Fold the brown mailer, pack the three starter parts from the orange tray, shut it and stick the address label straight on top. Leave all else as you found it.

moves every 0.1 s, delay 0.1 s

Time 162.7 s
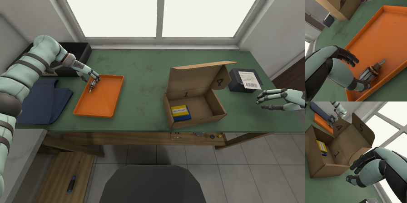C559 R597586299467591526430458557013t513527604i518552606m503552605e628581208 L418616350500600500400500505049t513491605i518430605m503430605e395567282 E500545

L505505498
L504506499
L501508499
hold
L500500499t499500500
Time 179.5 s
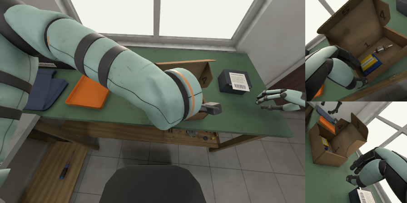C559 R597586300467591527430458557013t513527604i518552606m503552605e628581209 L515580291518598489510488401030t513482604i518440606m503439605e441525300 E500545

B486446524
B488454521
B490463517
B493474512
B496487506
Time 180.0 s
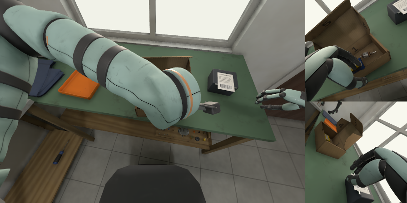C558 R596587300467590527430457557013t513527604i518552606m503552605e626581209 L514580291518598490510488401030t513482604i518440606m503439605e438525300 E500545

hold
hold
hold
hold
hold
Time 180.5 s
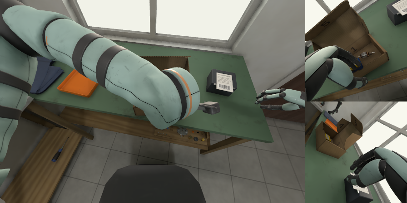C559 R597586300467591526429458557013t513527604i518552606m503552605e628581209 L515580291519598489510487401030t513482604i518440606m503439605e441525300 E500545

hold
hold
hold
hold
R497499502500499500500 L499495501i499499499
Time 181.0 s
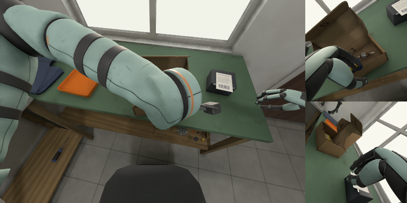C559 R597586300467591526430458557013t513527604i518552606m503552605e628581209 L515580291518598489510487401030t513482604i518440606m503439605e440525300 E500545

R487502517499493501500 L498479511502502502500t500506500i499493499m500494500
R475506533499487502500 L495463522505504505500t500510500i500490499m500490500
R469507541499484503500 L494456527506505505500i500491500e489483494
R468507543498483503500e501501536 L494454528505505505500e491486494
R469507542499484503500e488504565 L494456529505504505500e494488495
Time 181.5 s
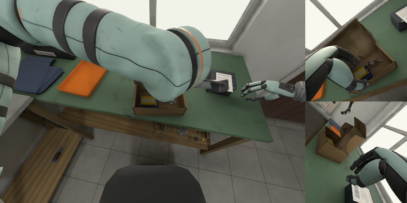C559 R586589314459590517421456543013t513527604i518552606m503552605e629580232 L513564301511599495504494400047t513490604i518431605m503430605e435517297 E500545

R469506542499483503500e478509569 L496461530504504504500
R468507542498483503500e472505567 L497473538500503501500
R468507542499484502500 L498484547495501498500
R467508541499484502500 L498498550492500497500
R465509538498485503500 L498509549491501497500
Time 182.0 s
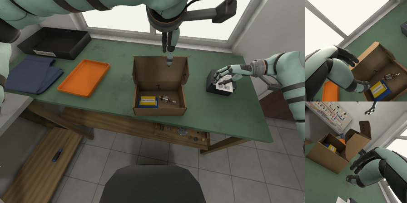C559 R570594335452588501414452520013t513527604i518552606m503552605e617582262 L511550320507600494499494400049t513492604i518430605m503429605e434519297 E500545

R461514526497491502500 L500520545490501498500e515535510
R456520514495497500500 L500526540490501499500
R455523508493500499500 L500518523494500499500
R455523506493501499500 L500506505
R454521503494501500500
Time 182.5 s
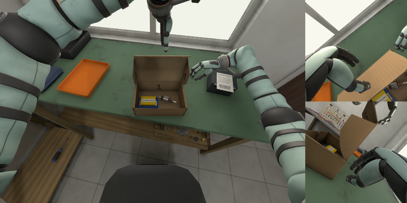C559 R549604347450585485414451512013t513527604i518552606m503552605e598583280 L511558342510596475497476403049t513492604i518430605m503429605e440532300 E500545

R455517502496500500500 L499499498
R456512500498500500500 L499499499500500500500
R458508498
R469505493
R481502489
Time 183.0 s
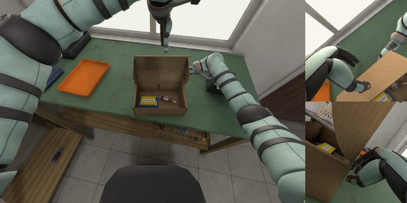C559 R525614348450584479414452516013t513527604i518552606m503552605e584588285 L511559342510596476498476403049t513492604i518430605m503429605e440532301 E500545

R491500491
hold
L500499499
R499498499
L499500497i500499500
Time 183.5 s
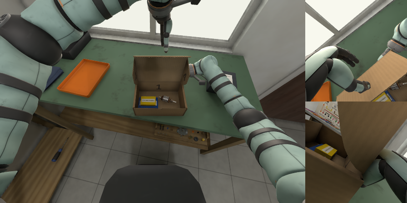C559 R520615345450584479414452516013t513527604i518552606m503552605e583591284 L511559342510596476498476403049t513492604i518430605m503429605e440532301 E500545

L498506491498500500500
L497513484496500500500t500502500i500498500m500498500
L498515480495500500500
L499514478494501500500t500502500i500498500
L499514477495501500500t500503500i500498500m500498500
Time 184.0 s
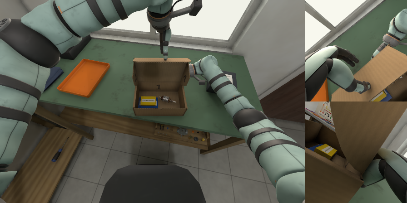C559 R520615345450584479414452516013t513527604i518552606m503552605e583591284 L511564336510595471498471404052t513493604i518428605m503428605e438534301 E500545

L499514477497500500500t500502500i500499500m501500500
L499512476505499500500t500502501
L499511475514499500500
L500511477518499500500i500501500e492507500
L500512481518498500500i500500501m499500500
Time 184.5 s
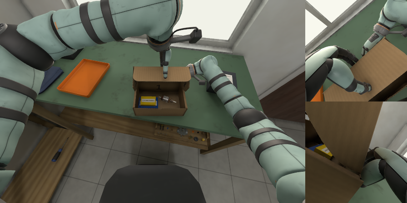C559 R520615345450584479414452516013t513527604i518552606m503552605e583591283 L511572324510597477498477403056t513496605i518427605m504427605e433536300 E500545

L500514486518498500500t500501500i500501500
L500515488518498500500t500495500i500504500m500502500
L500518490518498500500t501493500i500506500
L501521492518498500500
L501522493518498500500m500502500e512517502
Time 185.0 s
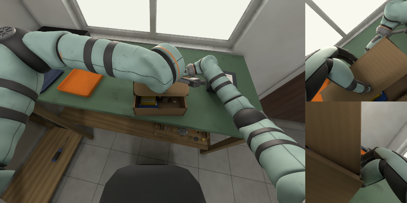C559 R520615345450584479414452516013t513527604i518552606m503552605e583591284 L511582318510598516502516401054t512495605i518429605m504428605e435539301 E500545

L500523495517498500500t501493500i500504500m500503500
L500522496516498500500
L501521495515498500500i500504500e514525500
L501522491513499500500t502493500i500504500m500503500e505556495
L500521489510499500500e498571489
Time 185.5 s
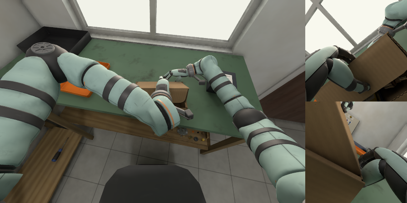C559 R520615346450584479414452516013t513527604i518552606m503552605e583590284 L512593316510588546505546411050t511493605i518432605m504430605e441556301 E500545

L499513492e498546490
L499505497e500514496
Ri499501499 L499501499500499501500e500501500
hold
hold
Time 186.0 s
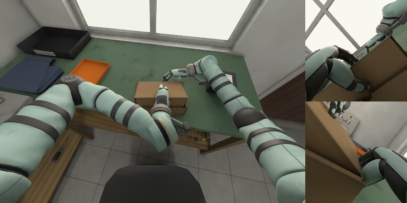C559 R520615345450584479414452516013t513527604i518552605m503552605e583591284 L512598313509585552506551414049t512493605i518432606m504430605e440568298 E500545

L499500498496500500500t501495500i500503500m500502500
L499501495492500500500t500498500i500501500m500501500e497503499
Ri501500501 L500501494491500501500t500501500i500499500m500499500e497504498
L500501494491501501500
L500500493491501500500t500503500i500499500
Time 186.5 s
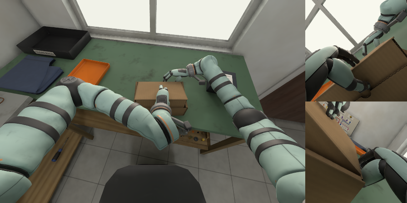C559 R520615345450584479414452516013t513527604i517553605m503552605e583590284 L512598311509589544505543410049t513492605i518431606m504429605e440569298 E500545

Ri500499500 L500500492490500500500t500502500i500501500
L500501492487501500500t500504500i500497500m500498500
L499502493485502500500i500495500m500497500
L499503494484502500500t500504500i500491500m500496500
L499505495484501500500i500495500m500497500
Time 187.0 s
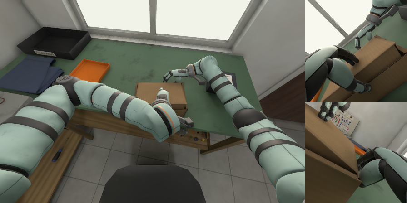C559 R520615345450584479414452516013t513527604i518552606m503552605e583591284 L512600308510597523503523403058t512496605i518427606m504424605e438568298 E500545

L499508497486501500500
L499511498489501499500m499501500
L499507498494501499500m499502500
hold
L499505499m499505502
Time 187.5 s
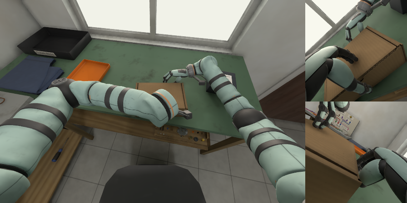C558 R520615346450584479414452516013t513527604i518552606m503552605e583591284 L512604307511599502501502400066t512499605i518422606m504418604e435570298 E500545

Lm499506503
Lm499507503
Lm499507503
L499504499m499508503
L498497500
R502496501501500500500 L495488503m499508502
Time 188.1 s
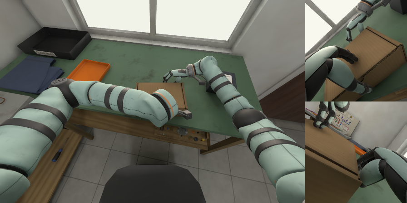C558 R520615346450584479414452516013t513527604i518552606m503552605e582591285 L512603307511599503500503400065t512499605i518422606m504420605e435570298 E500545

R516485508504500502500 L486483512501503501500
R530473512508501504500 L476481520506508502500m500499499
R537468506509505502500 L470481524507510502500m500496499
R539468497508508500500t500497500i500503500m500503500 L468483526508510501500t500499500i500501500m501504499
R540470489507511499500t500495500i500504500m500505500 L469486524508511501500t500493500i500507500m500511499
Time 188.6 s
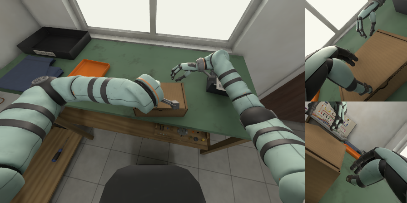C559 R533604350447584491416448515013t513527604i518552606m503552605e594587281 L501594316509599508489509401062t512499605i518422606m503424606e419567294 E500545

R539471485507513498500t500496500i500504500 L471489520508512500500t500490500i500510500
R531476484505515498500 L474493515508514498500t500490500i500510500m500512500
R522482485503516498500 L475496510507516497500t500490500i500510500m500512500
R514487486502517498500 L475497508507517497500t500490500i500511500m500512500
R509491487502518499500 L476497508507516496500t500490500i500513500m500506500
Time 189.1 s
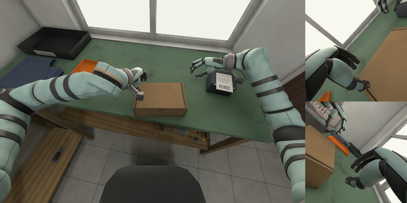C559 R551592343451586515420449533021t513522604i518556606m503557605e612588264 L486591326515597519464523410035t512487605i518435606m503442606e396569282 E500545

R507493487501518499500 L476497507507516496500t500489500i500507500m500504500
R507493487501518499500 L477497507507517496500t500495500i500507500
R506493487501518499500 L477497508507517496500t500495500
R506494488501517499500 L477497508507517496500t500497499i500505499m500502499
R503495493501510499500 L477497507507517496500t501491498i499507498m500503499
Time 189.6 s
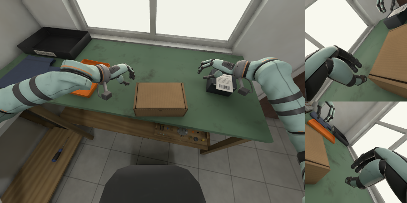C559 R555588337462587532435450557022t513522604i518556606m503557605e621587250 L473589331529593525440537429016t513476605i518447606m503448606e381563268 E500545

L477497507507517496500t500498500i500500499m501500500e487482486
L476497509507516496500m500499500e491490489
R500500499500500500500 L478496510507515496500i500497501
L487496505505510497500t500501500
hold
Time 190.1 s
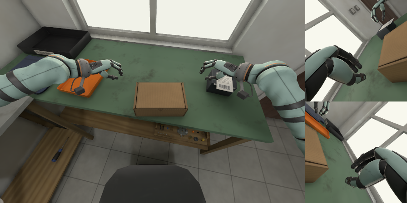C559 R556588336464587535438450561022t513522604i518556606m503557605e621587249 L461588336542587526426550454013t513473605i518448605m503448605e376560261 E500545

hold
hold
hold
hold
L501499499
R501498500
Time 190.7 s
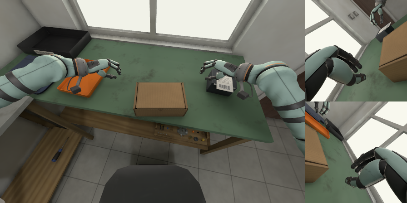C559 R556588336464587535438450561022t513522604i518556606m503557605e621587249 L461588336543586526425550456013t513473604i518448605m503448605e376561261 E500545

hold
hold
hold
R505501494503507501500 L504498497498504506500
R510503489506513501500 L508498495497508511500
R513502487508515502500 L509498495497509513500
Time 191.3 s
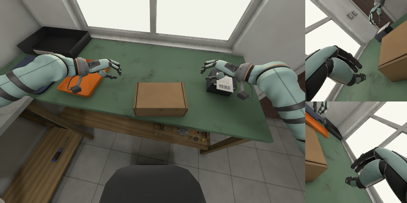C559 R558588335466585540443448563022t513522604i518556606m503557605e622590243 L462588335539589522421545459013t513473604i518448605m503448605e378559264 E500545

R513502487508516502500 L509499495497509514500
R512502488507516502500 L508499495497509514500
R511502488507515502500 L508498495497509513500
R511503488508515501500 L508498495496509513500
R512503489508516501500 L508498495497509514500
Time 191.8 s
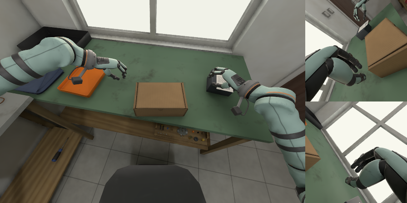C559 R565590330478577560465436569022t513522604i518556606m503557605e612605227 L466588333518598511406521472013t513473604i518448605m503448605e384553274 E500545

R512502489507516502500 L508499495497510514500
R512503488507516502500 L509499494497510513500
R512503488507516501500 L509499495497509513500
R511503489507515501500 L508499495497508512500
R511503489508515502500 L505498496498505508500
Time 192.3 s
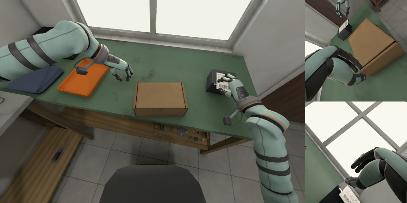C559 R572592325494568573486427567022t513522604i518556606m503557605e595616217 L470589331496600504401497487013t513473604i518448605m503448605e392549283 E500545

R511503489508516502500
R511502489507516502500e454509485
R511503489507515501500e460505487
R511507492508514501500e461503489
R511514497509513501500e461501492
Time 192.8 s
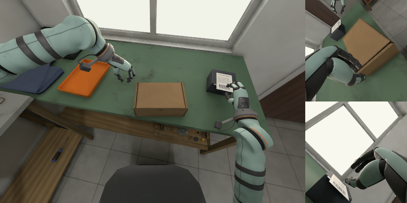C559 R580594319517556581509417555022t513522604i518556606m503557605e567623205 L471589330489599503401489492013t513473604i518448605m503448605e395547285 E500545

R509526505511508499500e467499495
R506534510513503496500e472499502
R502523507508500497500e482500505
R499507502
hold
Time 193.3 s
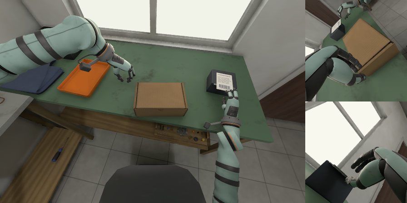C559 R583606322525541588512409539022t513522604i518556606m503557605e554622204 L471589330489599503401489492013t513473604i518448605m503448605e395547285 E500545

hold
hold
hold
R501498499
hold
hold
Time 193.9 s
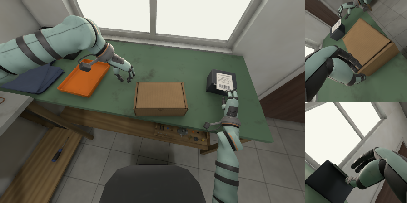C559 R584606322525541587512409540022t513522604i518556606m503557605e555622204 L471589330489599503401490492013t513473604i518448605m503448605e395547285 E500545

hold
R503500508501500500500
R506501517
R506501517
R504499513
R503498511
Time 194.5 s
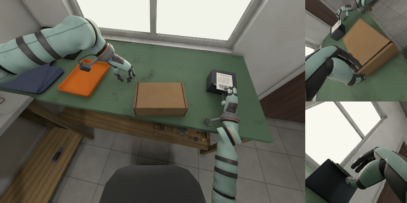C559 R586607328525541588512409539022t513522604i518556606m503557605e557624211 L471589330489599503401490492013t513473604i518448605m503448605e395547285 E500545

R503498509
R502498505
R501499501
hold
hold
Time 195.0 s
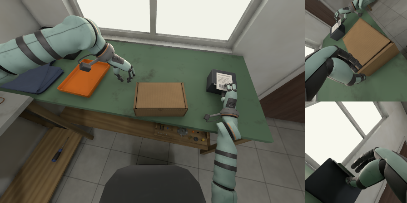C559 R586607332525540588511409539022t513522604i518556606m503557605e558624214 L471589330489599503401490492013t513473604i518448605m503448605e395547285 E500545

Rt500503500i500497500m500497500
Rt500505500i500494500m500495500
Rt500505500
Rt500505500i500494500m500495500
Rt500504500i500494500m500495500
Rt500504500i500494500m500495500
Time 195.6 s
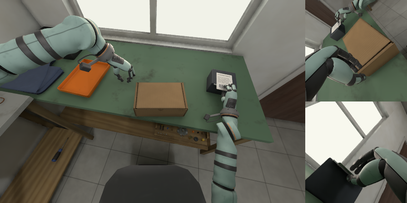C559 R586607332525540588512409539009t513528604i518549606m503550605e558624214 L471589330489599503401490492013t513473604i518448605m503448605e395547285 E500545

Rt500504500i500493500m500495500
Rt500504500m500495500
R500498499t500504500i500496499m500495500e507500500
R500494498t500506498i499494498m501498499e509500499
R500489497t502520491i498485493m501495496e508500499
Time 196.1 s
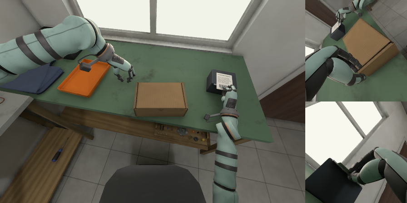C559 R586606332526541588511409539000t513532605i518544606m503544606e559624214 L471589330489599503401490492013t513473604i518448605m503448605e395547285 E500545

R499486495t504531482i497477488m501491494e508500498
R498483492t505534479i497475485m501489494e509500497
R498479491t505531480i496475485m500488493e512500497
R498477492t505530481m500488493e513499498
R498475491e514499498 L500499500
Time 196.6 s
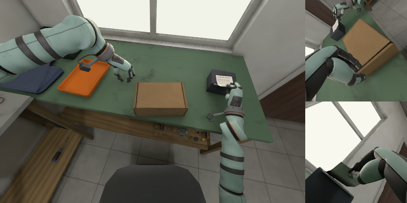C559 R586597329526541588512409539000t513537603i518542605m506544605e566624212 L471589330489599503401490492013t513473604i518448605m503448605e395547285 E500545

R497473489e515499498
R497471489e516499501
R497470490e515498505
R498481494e509499505
Re503500503
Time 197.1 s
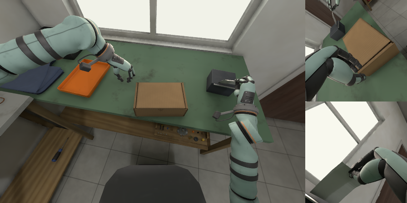C559 R584583324525541588512409539000t512536603i518542605m502544605e573623212 L471589330489599503401490492013t513473604i518448605m503448605e395547285 E500545

hold
hold
hold
Re514497500
Re529493500
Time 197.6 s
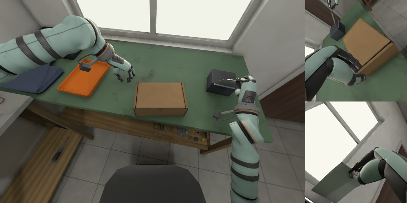C559 R584583324525541588512409539000t512536603i518542605m502544605e576622212 L471589330489599503401490492013t513473604i518448605m503448605e395547285 E500545

R501498499e535491500
Re538488502
R498498500500499500500e537486504
R481499506503494499500e520493509
R463499513506488499500e499503515
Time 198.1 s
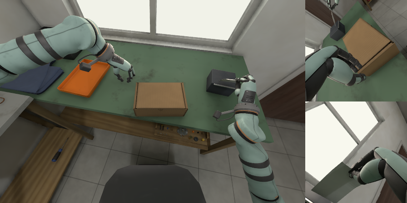C559 R580583325522539589510408537000t512536603i518542605m502544605e593617213 L471589330489599503401489492013t513473604i518448605m503448605e395547285 E500545

R455499516508485499500e487508518
R453499516508485499500e483508518
R454500508507487499500e480508513
R455500499505490499500t507529482i497475485
R456499488503494499500
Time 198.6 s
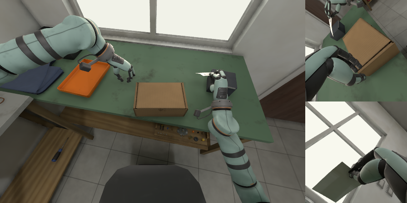C559 R555583331501527596500404527000t512536603i518542605m502544605e583621220 L471589330489599503401489492013t513473604i518448605m503448605e395547285 E500545

R457499479e477505491
R458500479e479503492
R460500482e487502499
R462501486e495501508
R463501489e498502515
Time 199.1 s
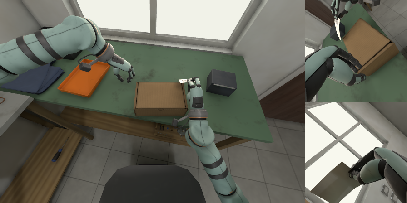C559 R532584322500526597499403526000t512536603i518542605m502544605e574624218 L471589330489599503401490492013t513473604i518448605m503448605e395547285 E500545

R463500490e496502518
R463501490e494501520
R463500489e492500521
R466501490e488501517
R477506493e490501508
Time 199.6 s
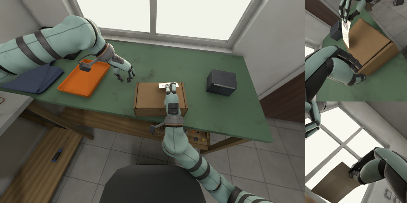C559 R512585316500525597499403525000t512536603i518542605m502544605e569624227 L471589330489599503401490492013t513473604i518448605m503448605e395547285 E500545

R489512496t507529482i497474484m503487492
R497514497
R501515497
R502516496
R501516495
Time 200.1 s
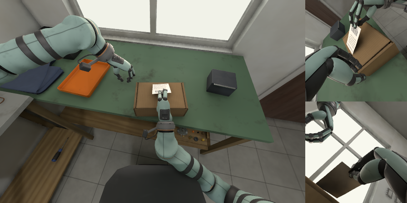C559 R509593314499525597499403525000t512536603i518542605m502544604e569624226 L471589330489599503401490492013t513473604i518448605m503448605e395547285 E500545

R500515495
R500514495
R501508496
R501502498
hold
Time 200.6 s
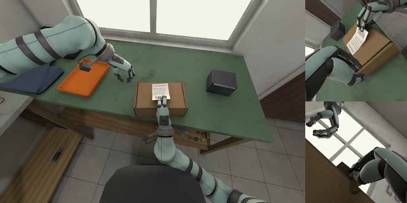C559 R509600312499525597499403525000t512536603i518542605m502544604e571624223 L471589330489599503401490492013t513473604i518448605m503448605e395547285 E500545

hold
R499498498500501500500 L521504501
R498498498500503500500 L542509503e530505521
R498499498500504501500 L549510504
R497499498500503501500 L548510504
